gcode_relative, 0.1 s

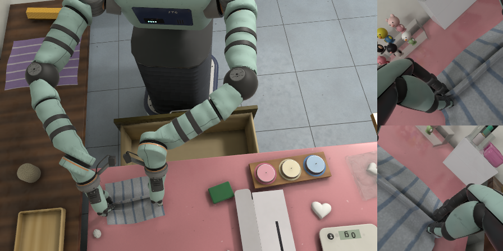R 757 -113 431, 0 11 -99, 96 27 3, 0, tips 13 31 105, 18 42 105, 3 41 105. L 719 24 431, 5 -10 -99, -96 -27 -2, 0, tips 13 -32 106, 18 -43 106, 4 -42 105. Base. Camera 850 174 1364, -37 -7 -93, -9 100 -4

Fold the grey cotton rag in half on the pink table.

T1 G91 G1 X0.1 Y-0.2 Z15.0
T2 G91 G1 X0.0 Y-0.3 Z14.7
